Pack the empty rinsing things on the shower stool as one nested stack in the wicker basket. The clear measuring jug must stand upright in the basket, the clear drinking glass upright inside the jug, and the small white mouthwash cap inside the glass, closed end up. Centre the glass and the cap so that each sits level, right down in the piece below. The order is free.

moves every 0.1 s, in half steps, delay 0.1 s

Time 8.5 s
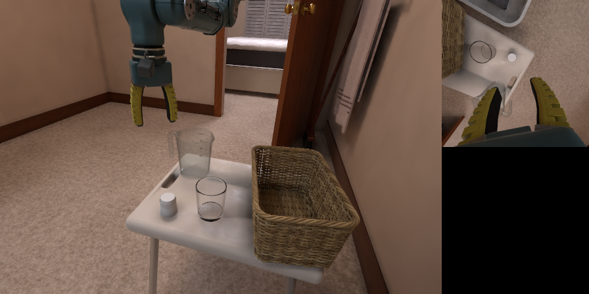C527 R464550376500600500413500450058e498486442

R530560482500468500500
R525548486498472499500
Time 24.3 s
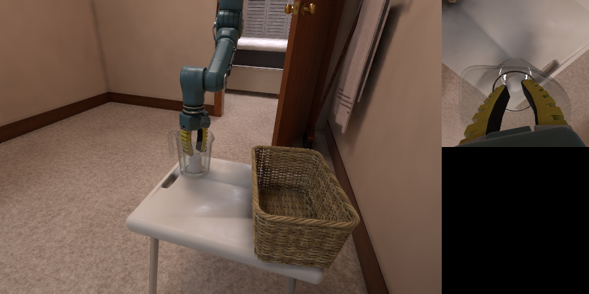C527 R480588417500600500428500431027e506495478

R501502503500500500490
hold
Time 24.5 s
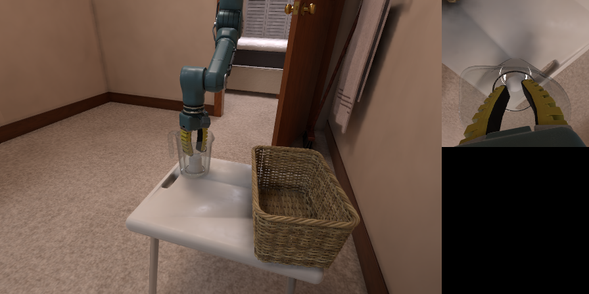C527 R480588417500600500428500431027e506495478

hold
hold
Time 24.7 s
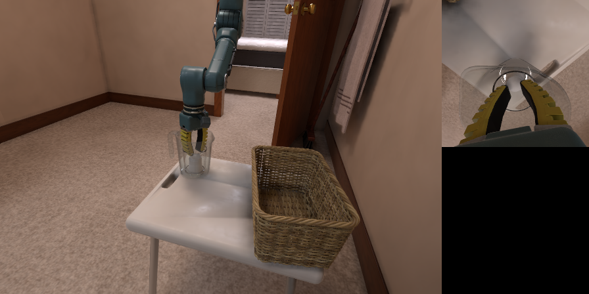C527 R481588418500600500428500431017e506495478

R498492499
R500478500
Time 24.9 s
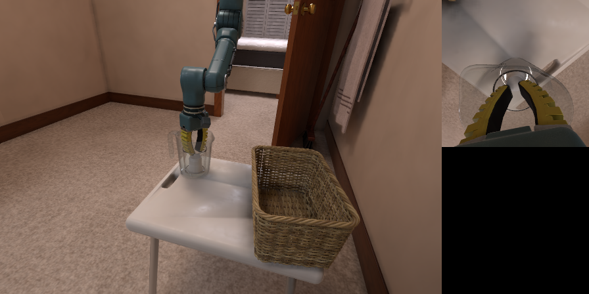C527 R481588417500600500428500431017e506494478

R500468500
R500466500
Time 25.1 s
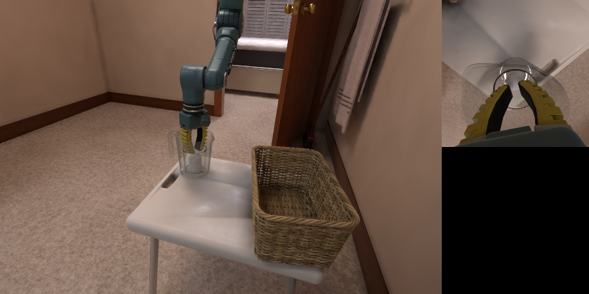C527 R481585418500600500428500431017e506493479

R500474500
R500486500
